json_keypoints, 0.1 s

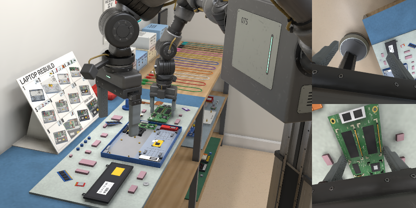R 132 -678 25, 0 0 -100, -82 58 0, 83. L 531 123 371, 0 0 -100, 34 -94 0, 110. Base. Camera 742 981 766, -31 -88 -37, -95 31 4
{"right": {"points": [132.0, -677.7, 145.5, 174.4, -707.8, 25.6, 89.8, -648.3, 25.4]}, "left": {"points": [531.0, 122.8, 490.6, 553.0, 62.2, 370.3, 508.5, 184.4, 370.9]}, "base": [0.0, 0.0, 0.000]}

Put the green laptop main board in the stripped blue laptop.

{"right": {"points": [133.3, -677.3, 160.2, 172.1, -703.8, 40.3, 94.7, -651.4, 40.1]}, "left": {"points": [531.1, 123.0, 490.6, 553.1, 62.4, 370.3, 508.6, 184.6, 370.9]}}
